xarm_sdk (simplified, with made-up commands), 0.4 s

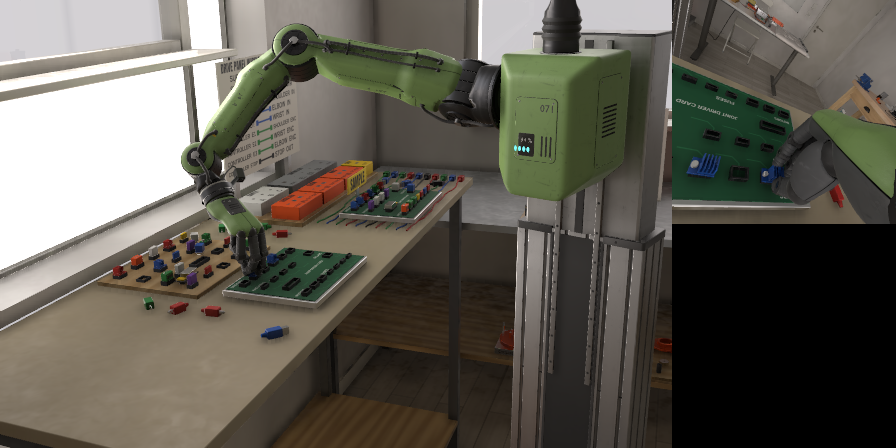R 426 -421 40, 3 6 -100, 10 99 7, 3, tips 15 37 124, 24 61 126, 6 48 124, -10 43 55. Base. Camera 1311 617 545, -70 -65 -30, -67 74 -4
arm.set_servo_cartesian([426.2, -420.7, 39.8, 176.2, 1.4, 173.9])
arm.set_gripper_position(23)
arm.move_thumb(14.7, 36.7, 124.2)
arm.move_index(24.3, 61.0, 126.1)
arm.move_middle(6.4, 47.7, 124.0)
arm.move_ring(-10.3, 43.1, 55.3)
base.move(0.0, 0.0, 0.0)

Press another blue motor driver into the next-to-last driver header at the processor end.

arm.set_servo_cartesian([425.5, -420.4, 37.4, 176.1, 1.3, 173.8])
arm.set_gripper_position(208)
arm.move_thumb(14.6, 28.3, 124.1)
arm.move_index(24.2, 69.0, 125.9)
arm.move_middle(6.5, 67.1, 124.7)
arm.move_ring(-10.3, 41.1, 61.3)
